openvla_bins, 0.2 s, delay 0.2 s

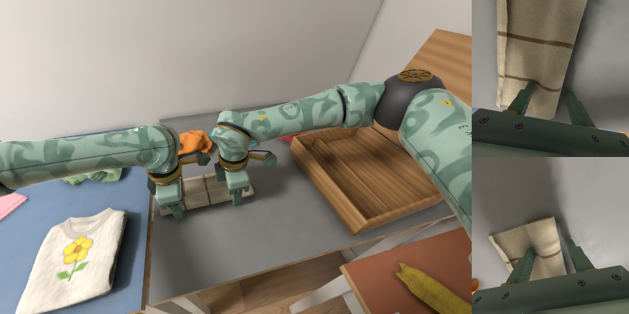R -6 97 521, -1 70 72, 23 70 -68, 58. L -149 123 494, 0 70 71, 23 69 -68, 58. Base. Head -14 46. Camera 456, 0 -70 -72

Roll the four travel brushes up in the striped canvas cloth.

128 128 129 128 128 128 120 128 128 128 128 128 128 121 128 128 128 128 128
